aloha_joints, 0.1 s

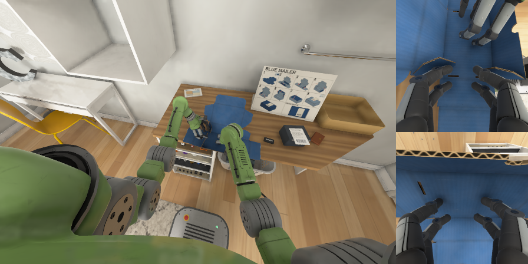R joints -22 -18 70 48 18 -92 -41, 564 -75 25, 41 1 -91, -1 100 1, 70, tips 18 -43 146, 18 43 146, -18 31 146, -18 -32 146. L joints 4 17 35 46 79 -125 43, 584 66 43, -2 -54 -84, -100 3 0, 37, tips 18 28 147, 18 -25 146, -18 -28 146, -18 28 147. Torso joints 704. Base. Camera 100 -31 726, 57 17 -80, 24 -97 -3
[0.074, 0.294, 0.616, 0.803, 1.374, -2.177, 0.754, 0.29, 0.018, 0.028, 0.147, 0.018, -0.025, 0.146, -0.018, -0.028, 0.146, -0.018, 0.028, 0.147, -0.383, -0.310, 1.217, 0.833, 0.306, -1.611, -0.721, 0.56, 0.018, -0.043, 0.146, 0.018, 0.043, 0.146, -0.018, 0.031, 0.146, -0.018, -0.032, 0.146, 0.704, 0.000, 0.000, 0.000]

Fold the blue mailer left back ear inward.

[0.145, 0.301, 0.648, 0.772, 1.424, -2.256, 0.750, 0.32, 0.018, 0.030, 0.147, 0.018, -0.026, 0.146, -0.018, -0.028, 0.146, -0.018, 0.028, 0.146, -0.387, -0.306, 1.186, 0.823, 0.282, -1.580, -0.731, 0.37, 0.018, -0.034, 0.146, 0.018, 0.030, 0.146, -0.018, 0.030, 0.146, -0.018, -0.031, 0.146, 0.704, 0.000, 0.000, 0.000]
